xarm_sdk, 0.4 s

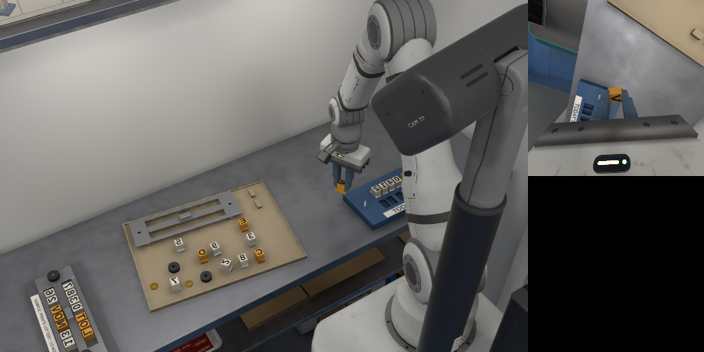R 500 -121 112, 0 1 -100, 91 42 0, 20. Base. Camera -361 558 1159, 64 -34 -68, -50 -86 -4
arm.set_servo_cartesian([500.3, -121.4, 111.7, -179.9, -0.4, 115.1])
arm.set_gripper_position(153)
base.move(0.0, 0.0, 0.0)

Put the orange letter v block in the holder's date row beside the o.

arm.set_servo_cartesian([467.5, -225.8, 105.3, -179.9, -0.1, 97.4])
arm.set_gripper_position(0)
base.move(-0.1, 0.0, 0.0)
